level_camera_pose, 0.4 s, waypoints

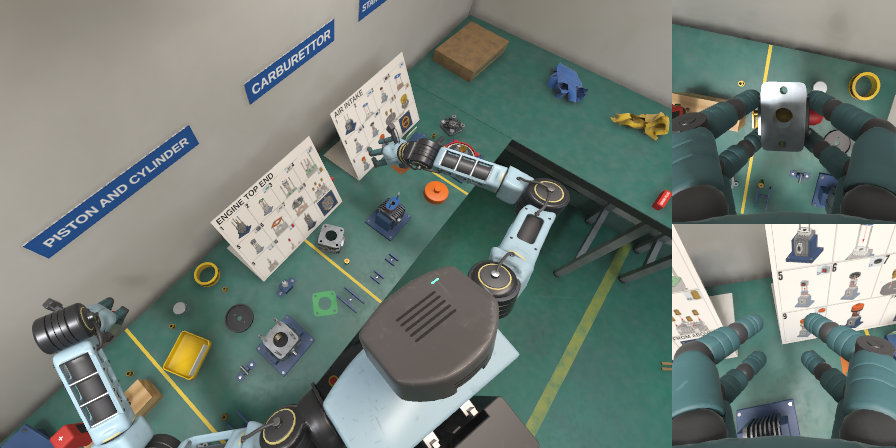R 139 890 705, -47 67 58, 78 0 63, 32, tips 19 -24 131, 19 24 131, -19 24 131, -19 -24 131. L -533 811 138, -31 93 18, 50 0 87, 35, tips 19 25 130, 19 -26 130, -19 -21 129, -19 21 129. Base. Camera 1144, 0 90 44, 100 0 0
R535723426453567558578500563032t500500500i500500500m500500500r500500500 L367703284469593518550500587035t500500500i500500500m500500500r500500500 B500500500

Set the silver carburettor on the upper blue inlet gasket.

R536723427453567557577500564032i500501500 L368702285469593518550500587020t500483494i500529487m500519493r500479492 B510400476
